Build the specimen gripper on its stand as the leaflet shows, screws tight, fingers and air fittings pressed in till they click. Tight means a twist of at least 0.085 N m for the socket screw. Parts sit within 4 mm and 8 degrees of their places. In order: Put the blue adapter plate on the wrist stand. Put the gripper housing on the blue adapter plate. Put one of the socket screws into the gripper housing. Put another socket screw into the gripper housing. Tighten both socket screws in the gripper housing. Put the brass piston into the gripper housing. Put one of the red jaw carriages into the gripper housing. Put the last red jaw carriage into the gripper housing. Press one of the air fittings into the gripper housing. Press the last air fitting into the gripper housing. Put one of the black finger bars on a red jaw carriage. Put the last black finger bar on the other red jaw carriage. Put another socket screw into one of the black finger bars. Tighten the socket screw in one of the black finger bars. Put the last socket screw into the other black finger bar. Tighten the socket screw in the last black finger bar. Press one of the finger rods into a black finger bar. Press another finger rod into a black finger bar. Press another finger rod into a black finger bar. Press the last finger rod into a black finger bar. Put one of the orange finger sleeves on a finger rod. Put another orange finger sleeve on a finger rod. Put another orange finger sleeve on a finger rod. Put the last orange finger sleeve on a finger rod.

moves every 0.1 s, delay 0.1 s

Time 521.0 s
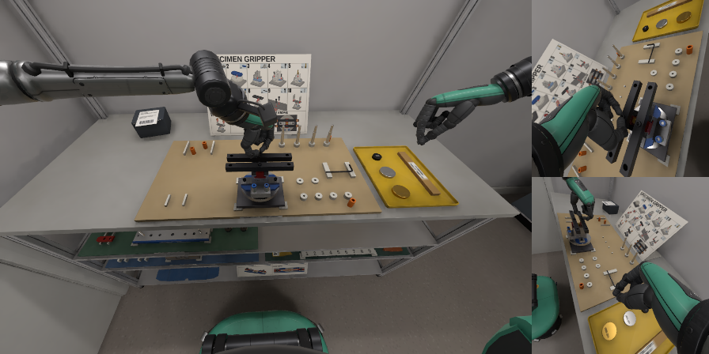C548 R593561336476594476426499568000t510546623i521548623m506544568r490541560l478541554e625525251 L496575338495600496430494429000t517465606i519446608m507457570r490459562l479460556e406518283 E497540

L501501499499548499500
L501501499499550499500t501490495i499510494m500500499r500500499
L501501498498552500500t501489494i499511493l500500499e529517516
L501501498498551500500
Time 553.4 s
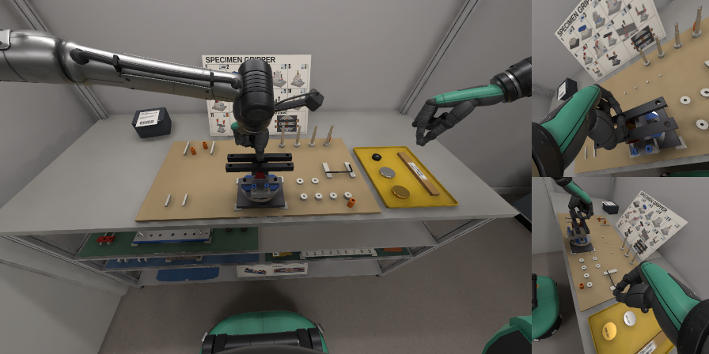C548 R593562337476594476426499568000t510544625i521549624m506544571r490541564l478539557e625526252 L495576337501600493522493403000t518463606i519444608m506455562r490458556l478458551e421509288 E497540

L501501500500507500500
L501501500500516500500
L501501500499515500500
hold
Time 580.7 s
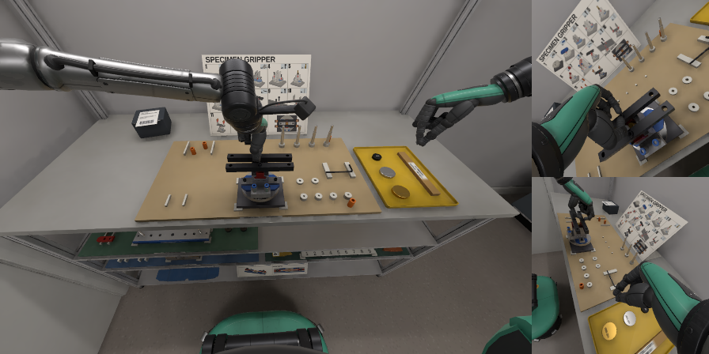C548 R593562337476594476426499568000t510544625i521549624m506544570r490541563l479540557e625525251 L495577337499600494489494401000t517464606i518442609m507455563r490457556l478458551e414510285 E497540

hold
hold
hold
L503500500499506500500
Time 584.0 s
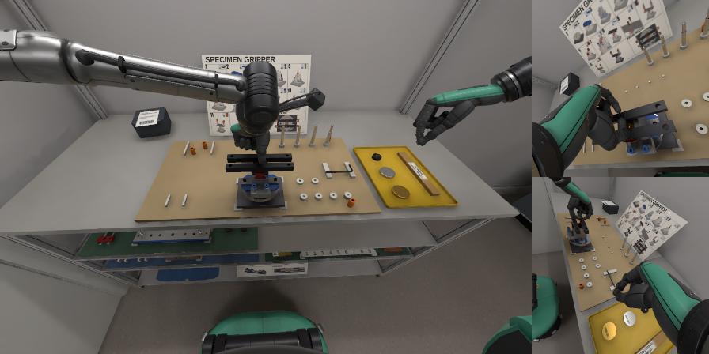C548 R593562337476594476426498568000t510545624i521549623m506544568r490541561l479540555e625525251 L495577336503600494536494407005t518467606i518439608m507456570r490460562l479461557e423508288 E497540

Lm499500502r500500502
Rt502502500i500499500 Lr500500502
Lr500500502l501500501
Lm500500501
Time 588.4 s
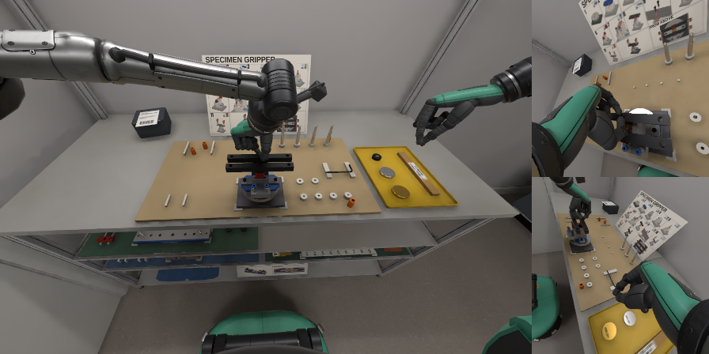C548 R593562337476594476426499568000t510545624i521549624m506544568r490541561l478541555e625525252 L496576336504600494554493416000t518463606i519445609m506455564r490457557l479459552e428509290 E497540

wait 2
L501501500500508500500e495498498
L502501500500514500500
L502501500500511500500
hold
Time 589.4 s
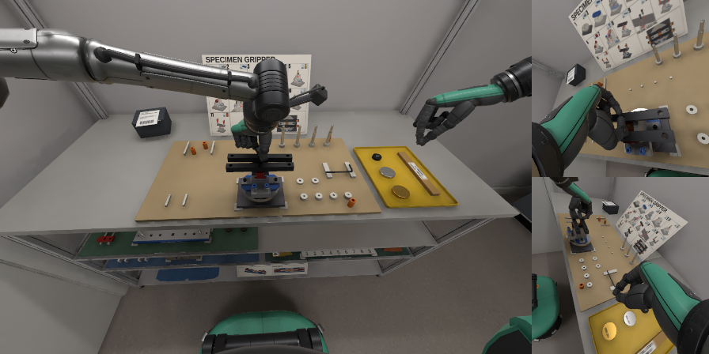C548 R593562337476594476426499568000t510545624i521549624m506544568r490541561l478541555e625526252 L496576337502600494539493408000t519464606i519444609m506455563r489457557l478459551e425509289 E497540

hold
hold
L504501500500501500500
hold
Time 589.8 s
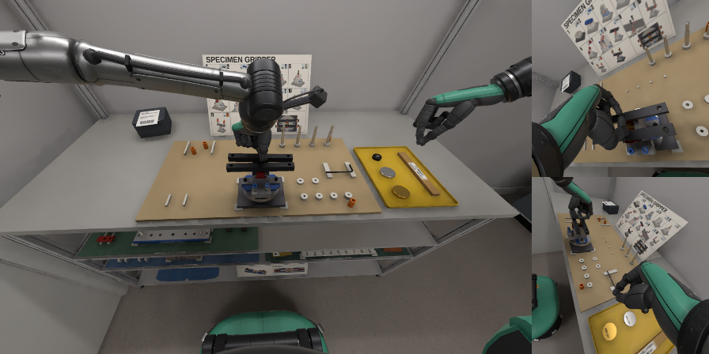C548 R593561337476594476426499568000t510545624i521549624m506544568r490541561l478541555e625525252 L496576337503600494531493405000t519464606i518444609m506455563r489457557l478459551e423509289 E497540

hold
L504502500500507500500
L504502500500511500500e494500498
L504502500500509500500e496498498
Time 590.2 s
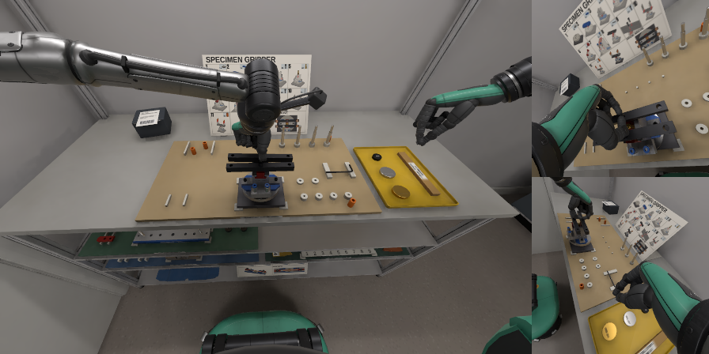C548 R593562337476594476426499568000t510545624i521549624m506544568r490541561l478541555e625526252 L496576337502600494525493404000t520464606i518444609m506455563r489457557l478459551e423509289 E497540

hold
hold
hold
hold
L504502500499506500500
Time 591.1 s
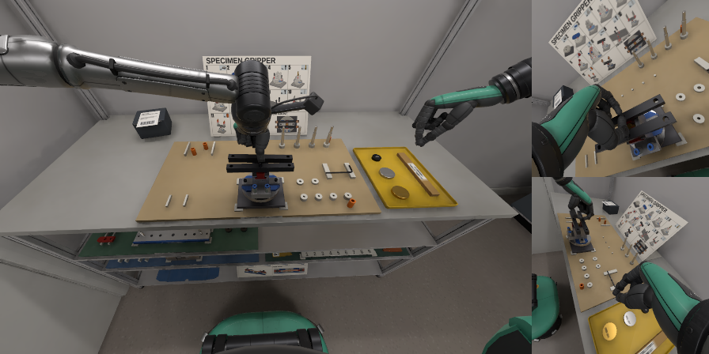C548 R593562337476594476426499568000t510545624i521549624m506544568r490541561l478541555e625526252 L496577337501600493511493401000t520464606i518444609m506455563r489457557l478459551e420510288 E497540

hold
Rt502502500
hold
L504502500500502500500
Rt502501500 L504502500499506500500
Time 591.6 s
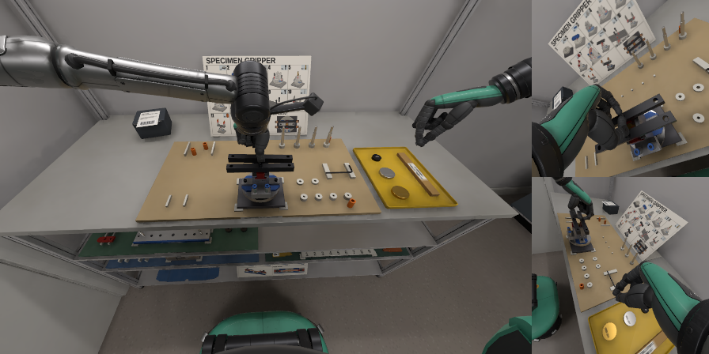C548 R593562337476594476426499568000t510544625i521549624m506544568r490541561l478541555e625526252 L496577337501600494510494401000t520464606i518444609m506455562r490457556l478459551e419510287 E497540

Rm500500501 L504502500499510500500
L504502500500508499500
Rt502502500r500500501l501499501 L504502500500504499500
L504502500500502500500
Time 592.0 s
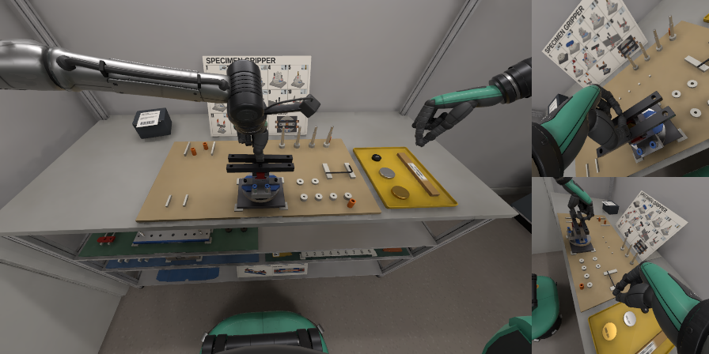C548 R593562337476594476426499568000t510544625i521549624m506544569r490541561l478540555e625526252 L496577337501600493501493400000t520464606i518444609m506455562r490457556l478459551e417510287 E497540

hold
hold
hold
L504502500500506500500t500477483
L504502500500511500500
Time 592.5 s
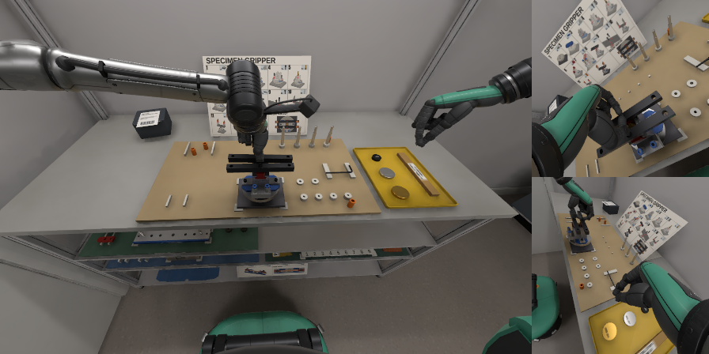C548 R593562337476594476426499568000t510544625i521549624m506544569r490540562l479540556e625526252 L496577337500600493499493400000t520464606i518444609m506455562r490457556l478459551e417511287 E497540

L504502500500509500500
hold
hold
hold
L504502500499507500500
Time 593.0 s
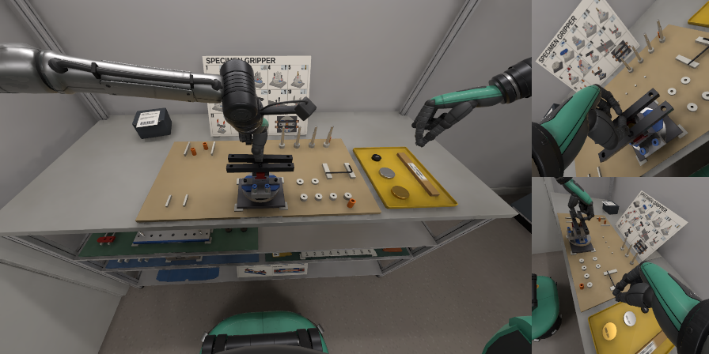C548 R593562337476594476426499568000t510544625i521549624m506544569r490540562l479540556e625526252 L496577338500600494490494401000t520464607i518444609m506455562r490457556l478459551e415511286 E497540

Ri499499499 L504502500499512500500
L503502500500509500500
Rt502503499i499498499 L503502500
Rr500501499 Lt499477483i506524480
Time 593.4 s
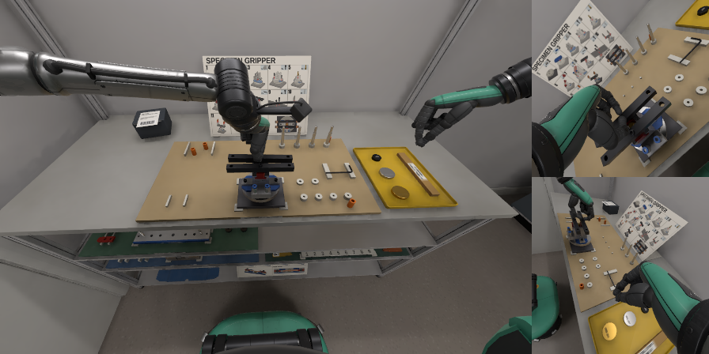C548 R593562337476594476426499568000t510544625i521549623m506544569r490540562l479540556e625526252 L496577338499600493479493402000t520464607i518444609m506455562r490457556l478459551e413512286 E497540

Rl500500499
Rm500500499
Rr500500499
Ri500498500
hold
Rt502501500i500499500
Rt502500500i500500499m500499501r500500501l501500501 L502502500
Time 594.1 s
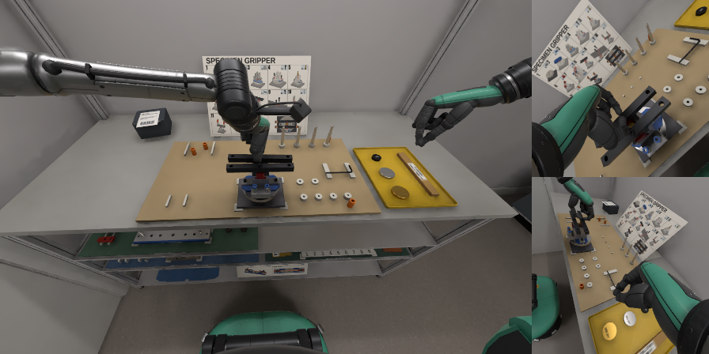C548 R593562337476594476426499568000t510544624i521549624m506544568r490541561l478540555e625526252 L496577338499600494479493402000t520464607i518444609m506455562r490457556l478459551e413512286 E497540

Rm500499502r500500502 L500502500
Rt502503499i500498499l500500502 L498502499t498485491i503516489
Rl500501500 Lt500497499i501503499
Rm500501499r500500499l500500499 L499501498t500501500i500499500
Rt502502500 Lt500502500i499498500
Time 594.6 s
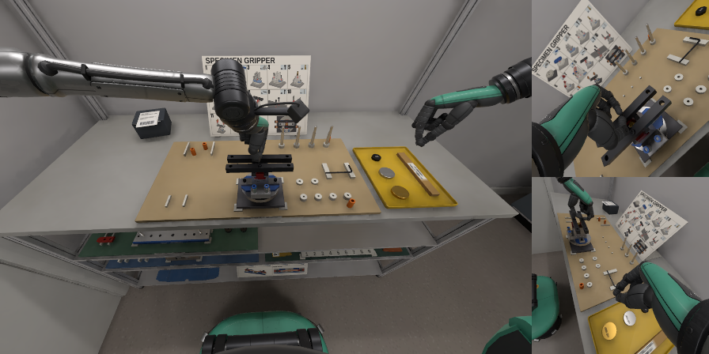C548 R593562337476594476426499568000t510545624i521549623m506543570r490541563l478540557e625526252 L495577337499600494479493402000t520464607i519444609m506455562r490457556l478459551e412512285 E497540

Lt500503500i499498500
Rm500500499r500500499 Lt500504500i499497500
Li499496500
Rt502502500i500499500 Li499496500
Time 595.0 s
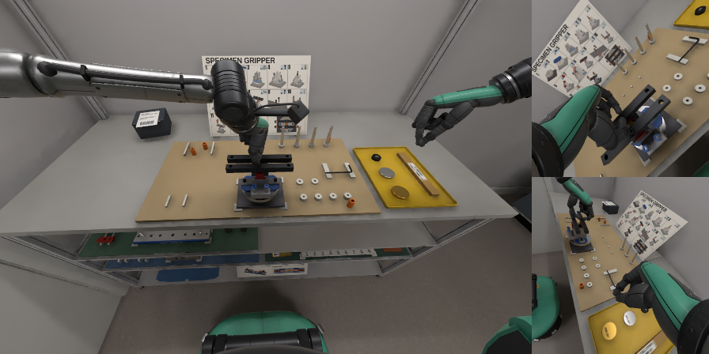C548 R593562337476594476426499568000t510544625i521549623m506544569r490541561l478540555e625526252 L495577337499600493479493403003t520467606i518442609m506455562r490457556l478459551e412512285 E497540

hold
Rm500500501r500500501
Rt502501500i500500499l501500501
Rm500499502r500500502 Li500498500m500500501r500501501l500500501
Rt502502499 Lt499499500i500500499m500501505r500502503l500500503
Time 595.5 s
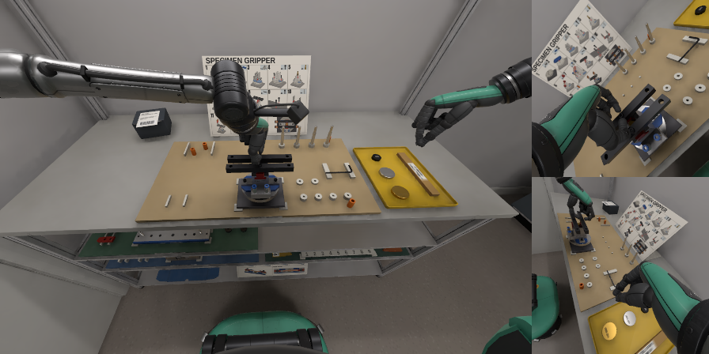C548 R593562337476594476426499568000t510544625i521549624m506544569r490541562l479539556e625526252 L495577337499600493479493403007t520468606i518438609m506455562r490457556l478459551e412513285 E497540

R499500501t502503499i500497499 L500498500t498499500i500501499m500502507r500503504l500501503e501496499
R492502506501502499500t502499500i500501501m500500501l500500501 L499489499m500502508r500501506l501502505e499493497
R484504513502504498500t502491501i499508501m500500502r500500502l500500502 L495481499i500501500m500500506r500500504l500501503e494492494
R475506521503506497500t502487501i499513501m500500503 L479479498499504497500i500501500m500499504r500500502l500500503e476496484
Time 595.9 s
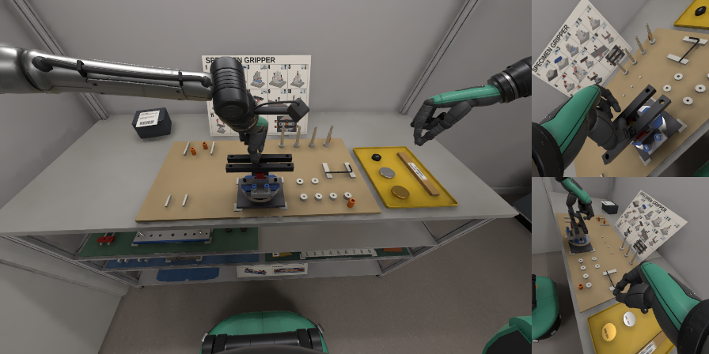C548 R592562338476594477427499568000t510544624i521549623m506543571r490541563l479539557e624525252 L495575337499600493479493403005t518467606i518438608m506457570r490460561l478460555e412511284 E497540

R467508528503507496500t501488501i498512501m500500503r500500502l500500502 L462481496499509494500m500500502r500500502l500500502
R461509531504508495500t501493500 L451484495499511492500m500500502
R459509532505509495500r500499501 L448486495499511492500r500500502
R461510532505510495500i498500500e485489524 L448486495498511493500r500500502l501500501
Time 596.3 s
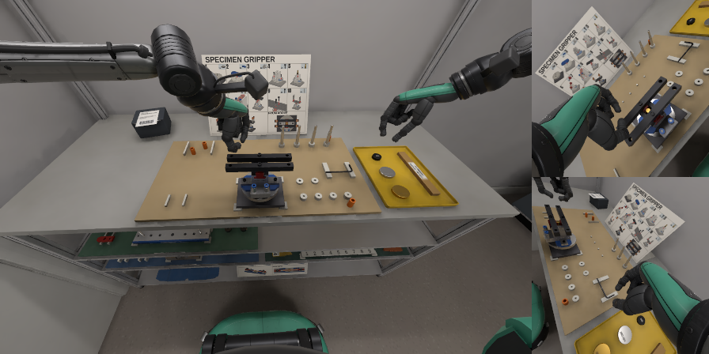C548 R579565349480596483434500575006t512531626i519562625m506543574r490541565l479539559e621523259 L482566335505600493468495405004t518467606i518439608m506457574r490460564l478460558e396512274 E497540

R462511532504510495500t501500499e482486526 L449486494497511493500
R462510533504509495500 L449486495497511493500
R461510533504509495500t502500500i499500501 L449487495497511493500l500501501
R460510533504509495500 L448487496497511493500
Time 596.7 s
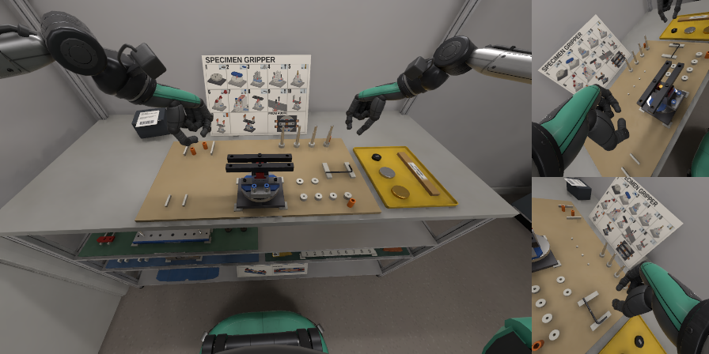C548 R563570363485598490445500583007t513531625i517563625m506544574r490540566l479539559e613518271 L460561333515598489453497412005t518467606i518439608m506457574r490460566l479460559e381520257 E497540

R460510533504510494500t501500500 L448487496496511493500
R461510534504510494500i499499500e460489532 L450487496496510494500
R461510534504509494500e456491530 L454488496496510494500
R462510532504509494500e455498529 L464490497497508495500
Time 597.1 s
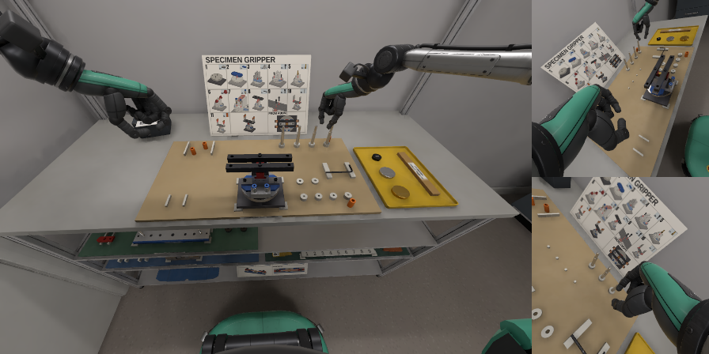C548 R546574378492600496457501590007t514531625i516563626m506544574r490540566l479539559e599514285 L438555330522596482440499420005t518467606i518439608m506457574r490460566l478461560e376525247 E497540

R465511530503509495500i499500500e456506526 L476494498498506497500e501498498
R475512522503506496500 L488497499
R486511512502503498500
R495508504501502499500
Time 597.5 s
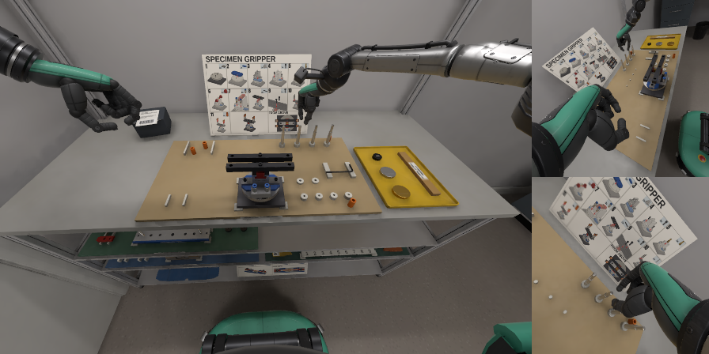C548 R532579390499600500467500594007t514531625i515562626m506544574r490540566l479539559e582515295 L426552329526594478433501426005t518467606i518439608m506457574r490460566l478461560e376524245 E497540

hold
hold
hold
R502510500
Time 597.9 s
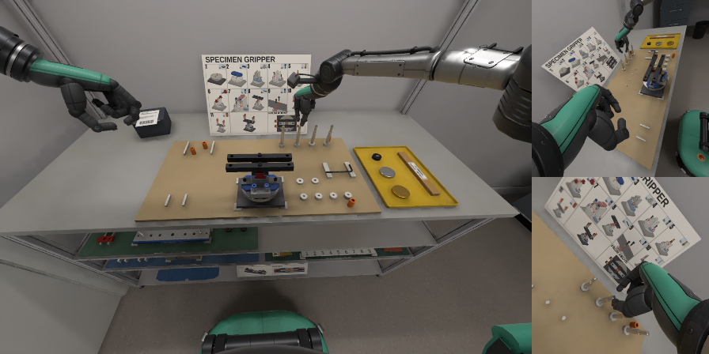C548 R531581391500600500469500595007t514531625i515563626m506544574r490540566l479539559e579516296 L426552329526594477433500426005t518467606i518439608m506457574r490460566l478461560e376524245 E497540

R503520500501500501500
R503523500 L500500500
R501519500
R500511500500501500500
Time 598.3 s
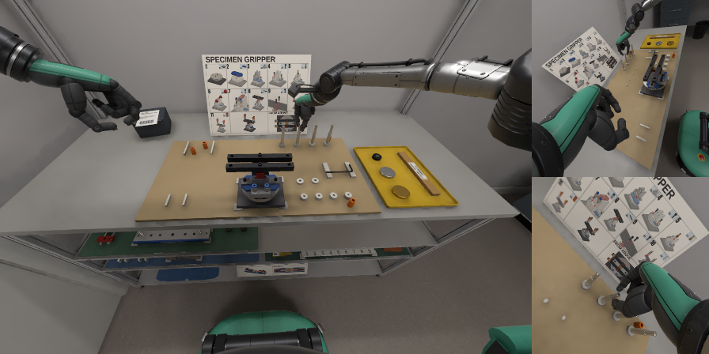C548 R532588391499600501469499595007t514531625i515563626m506544574r490540566l479539559e580519296 L426552329525594477433500426005t518467606i518439608m506457574r490460566l478461560e376524245 E497540

hold
hold
Rt501503500i501496500
Rt501506500i501494500
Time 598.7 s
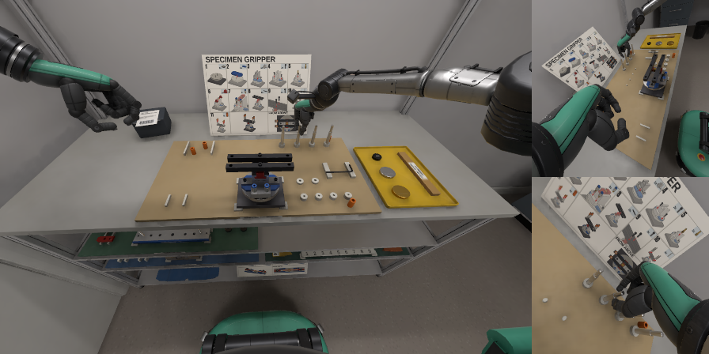C548 R532590392499600501470499595007t514531625i515563626m506544574r490540566l479539559e579521297 L426552329525594477433500426005t518467606i518439608m506457574r490460566l478461560e376524245 E497540

Ri501494500
Rt500505500i500494500
Rt500501499i500497499
Rt500505498i501494498m500500499
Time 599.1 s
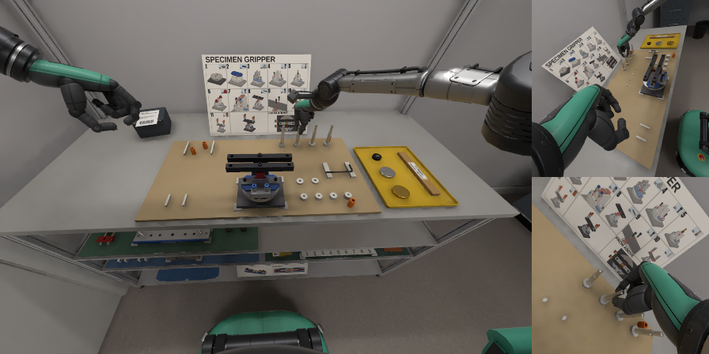C548 R532590392499600501470499595000t515536625i516557626m506544574r490540566l479539559e579520297 L426552329525594477433500426005t518467606i518439608m506457574r490460566l478461560e376524245 E497540

Rt501510496i502491496m500500497r500500497l500500498
Rt501513496i502489496l501500497
R500498499m500500497r500500497
R500494499m500500497r500500497l501501498
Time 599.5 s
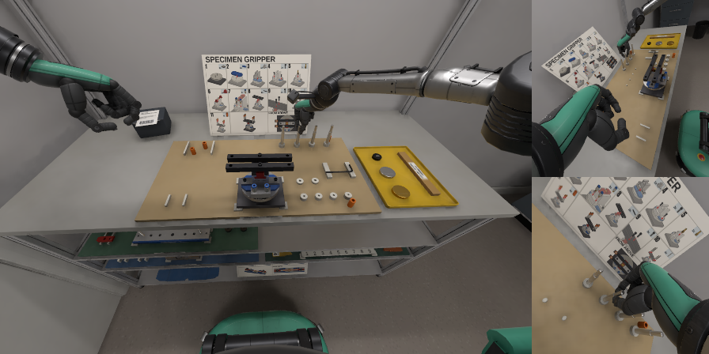C548 R532591391499600501470499595000t515537624i517556625m506544572r490540564l479539557e579521297 L426552329525594477433500426005t518467606i518439608m506457574r490460566l478461560e376524245 E497540

R500489500m500500497r500500497l500500498
R500487500t502511497m500500497r500500497l500500498
R500487500m500500497r500500497l500500498
R500491500
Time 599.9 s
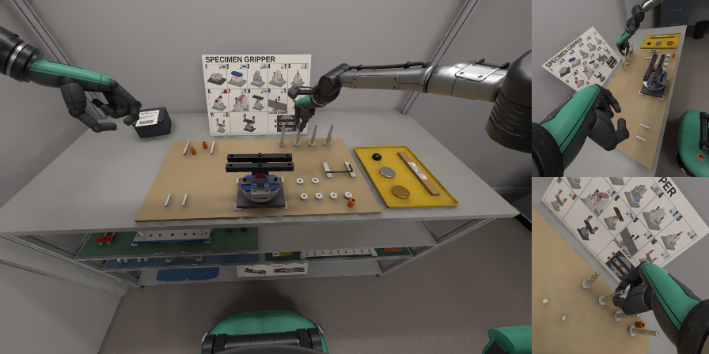C548 R532587391499600501470499595000t515537624i516556626m506544568r490540560l479540555e580519296 L426552329525594477433500426005t518467606i518439608m506457574r490460566l478461560e376524245 E497540

Rm500500497r500501498l500501498
hold
hold
R494496493m500501498r499501499l500501499
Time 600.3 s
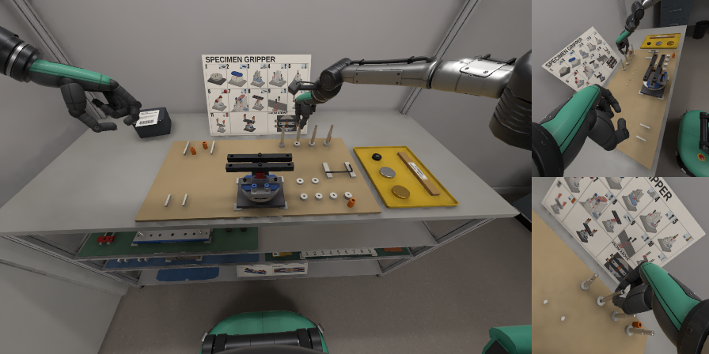C548 R532585392499600501470499595000t515537624i516556626m506544565r490540558l478541552e580518296 L426552329525594477433500426005t518467606i518439608m506457574r490460566l478461560e376524245 E497540

R487491485
R479485477
R472481471501500500500r500502499l500500499
R469479467
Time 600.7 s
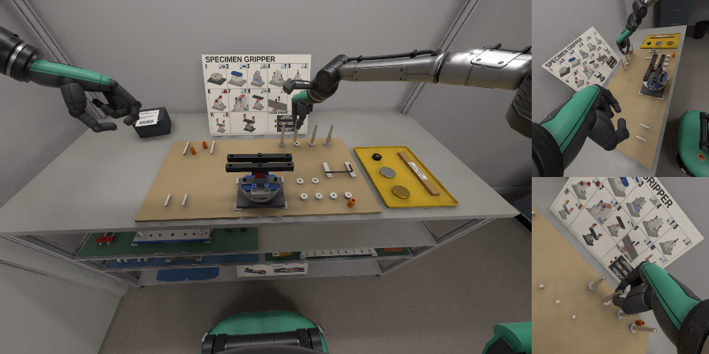C548 R526582386499600501470499595000t515537624i516556626m506545563r490541557l478542552e581514294 L426552329525594477433500426005t518467606i518439608m506457574r490460566l478461560e376524245 E497540

R468479466
R468479466500499500500
R468479466
R468479466501500500500
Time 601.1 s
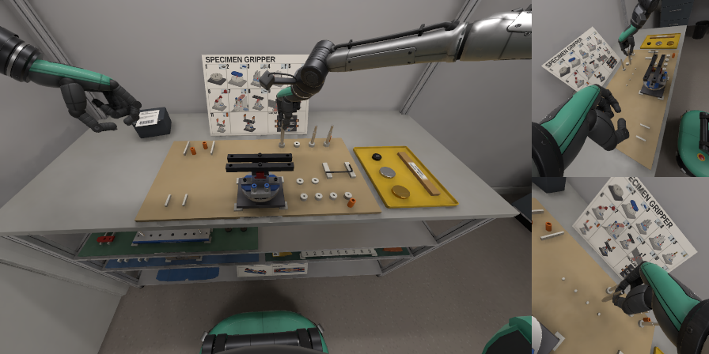C548 R513573371500600503469497595000t515537624i516556626m506545563r490543556l478542551e581504291 L426552329526594477433500426005t518467606i518439608m506457574r490460566l478461560e376524245 E497540

R467479466
R467479466
R468479466e487481493
R468480466500500500500e485481493
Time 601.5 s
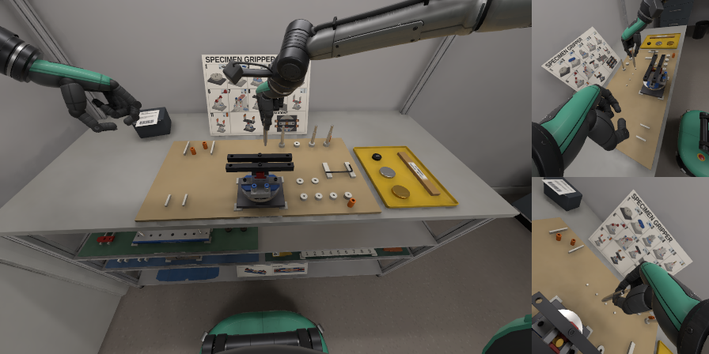C548 R499564357500600504470496595000t515537624i516556626m506545563r490543556l478542551e578497288 L426552329525594477433500426005t518467606i518439608m506457574r490460566l478461560e376524245 E497540

R468480466501500500500e484482493
R469480467e483484493
R472482470e483486494
R479491478500499500500e487491496
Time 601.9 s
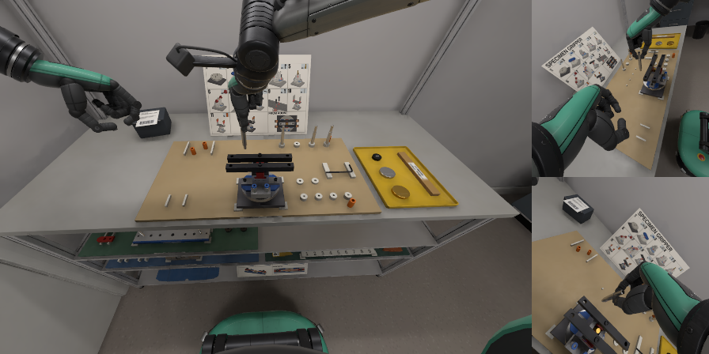C548 R486556342500600505470495595000t515537624i516556626m506545563r490543556l478542551e570489285 L426552329525594477433500426005t518467606i518439608m506457574r490460566l478461560e376524245 E497540

R488500487
R495504494
hold
hold
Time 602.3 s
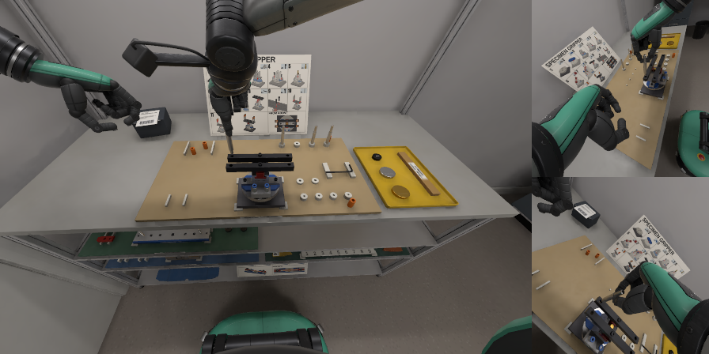C548 R479555335500600505469495595000t515537624i516556626m506545563r490543556l478542551e566486284 L426552329525594477433500426005t518467606i518439608m506457574r490460566l478461560e376524245 E497540

hold
hold
R500502500
R501504500
R501505499
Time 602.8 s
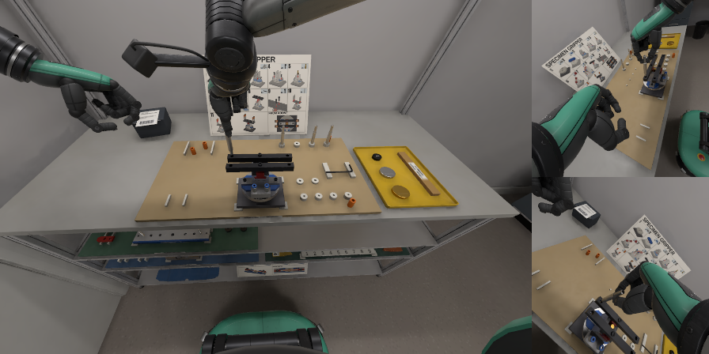C548 R479555335500600505469495595000t515537624i516556626m506545563r490543556l478542551e566486285 L426552329525594477433500426005t518467606i518439608m506457574r490460566l478461560e376524245 E497540

R500505499
R500505500
R500505500
R500505500
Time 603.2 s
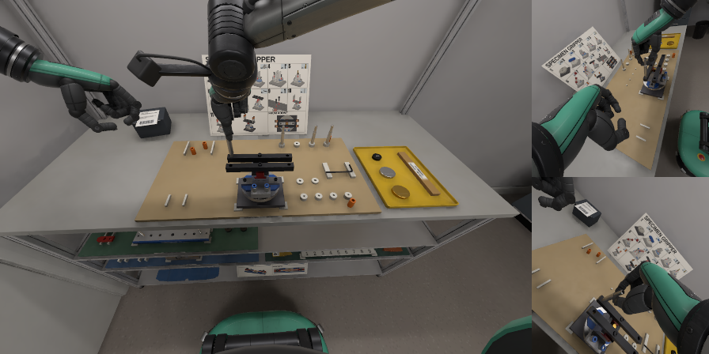C548 R479558335500600505469495595000t515537624i516556626m506545563r490543556l478542551e566487285 L426552329525594477433500426005t518467606i518439608m506457574r490460566l478461560e376524245 E497540

R500505500
R500505500
R500505499
R500505499
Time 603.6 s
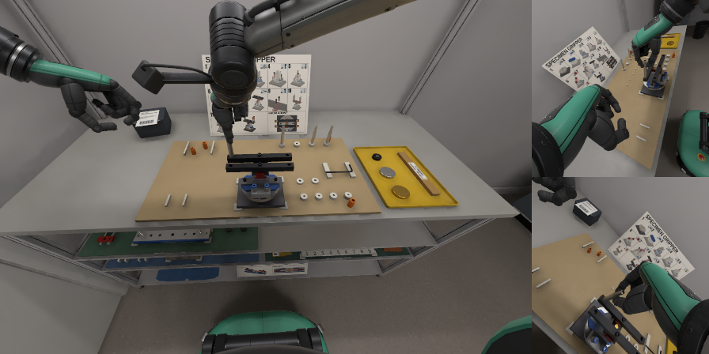C548 R479560335500600505469495595000t515537624i516556626m506545563r490543556l478542551e566488286 L426552329525594477433500426005t518467606i518439608m506457574r490460566l478461560e376524245 E497540

R500499500
R501499500
hold
hold
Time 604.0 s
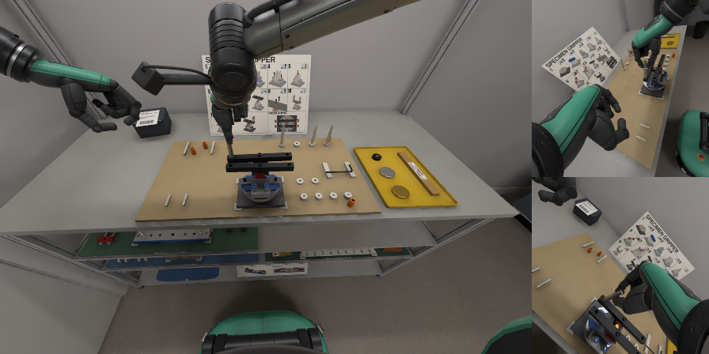C548 R479560335500600505469495595000t515537624i516556626m506545563r490543556l478542551e566488286 L426552329525594477433500426005t518467606i518439608m506457574r490460566l478461560e376524245 E497540

hold
hold
Rt502512496i502487495
Rt503519492i503480491
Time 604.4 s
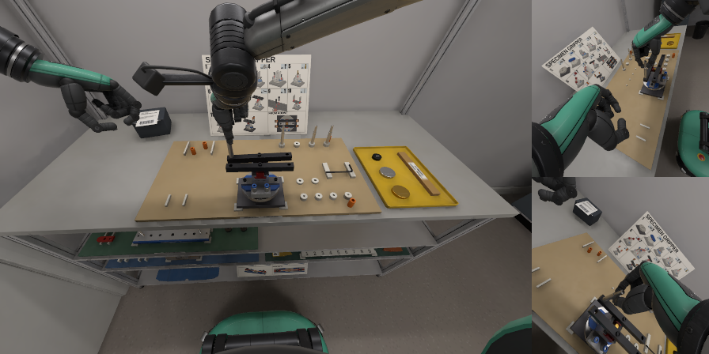C548 R479560335500600505469495595000t515537624i516556626m506545563r490543556l478542551e566488286 L426552329525594477433500426005t518467606i518439608m506457574r490460566l478461560e376524245 E497540

Rt503521491i504478490
R499501500t503522491i501477489
R497502500t505520492i499477489
R497503500t507521492
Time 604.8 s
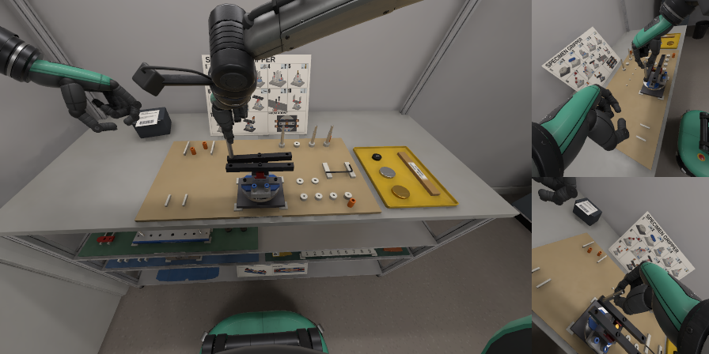C548 R479560335500600505469495595000t513539624i518555625m506545563r490543556l478542551e566488286 L426552329525594477433500426005t518467606i518439608m506457574r490460566l478461560e376524245 E497540

R498505500
R499507499
R500508499
R501510500
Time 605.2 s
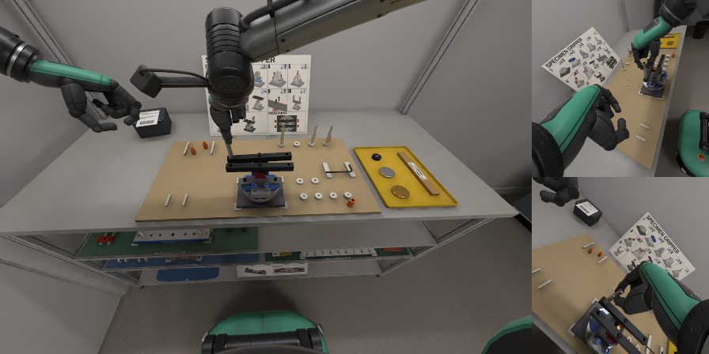C548 R478561335499600506469494595000t513539624i517555625m506545563r490543556l478542551e565489287 L426552329525594477433500426005t518467606i518439608m506457574r490460566l478461560e376525245 E497540

R501512500t508521491i503478490
R500500501500500500500
Rt504521492
hold
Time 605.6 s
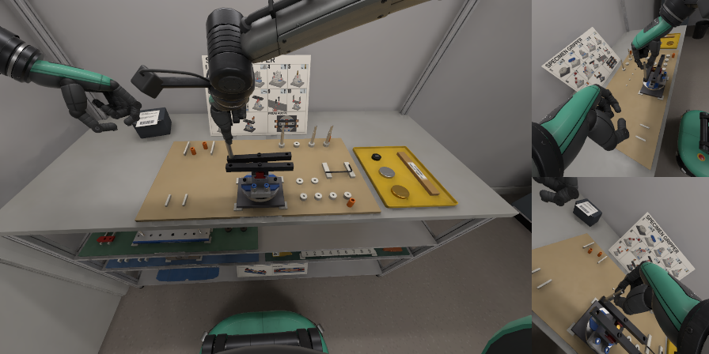C548 R478560336499600506469494595000t513539624i517555625m506545563r490543556l478542551e565489287 L426552329525594477433500426005t518467606i518439608m506457574r490460566l478461560e376524245 E497540

hold
hold
hold
R500500501
hold
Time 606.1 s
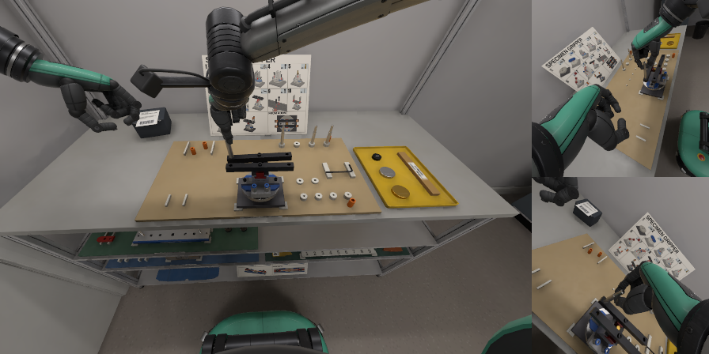C548 R478561335499600506469494595000t512538624i517555625m506545563r490543556l478542551e565489287 L426552329525594477433500426005t518467606i518439608m506457574r490460566l478461560e376524245 E497540

R500500500
Rt506522491
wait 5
Rt504514495i502487495
Rt500502499i500498499
R500501499499500500500t500499500i500501500
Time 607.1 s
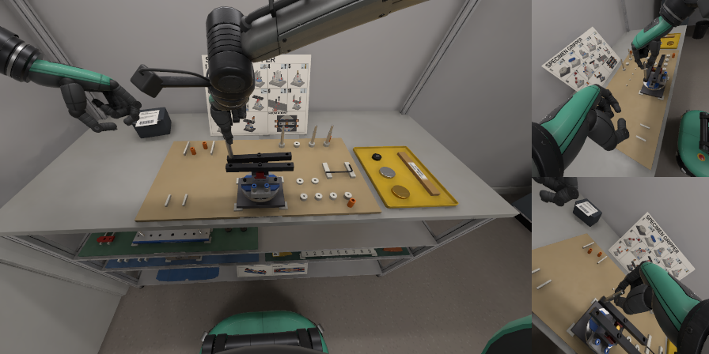C548 R478560335499600506469494595000t512538624i517555625m506545563r490543556l478542551e565489287 L426552329525594477433500426005t518467606i518439608m506457574r490460566l478461560e376524245 E497540

Rt500499500i500501500
R500501500t501498500i500501500
Rt501497500i500502500
Rt502494500i499506499m500499503r500499502l500499502
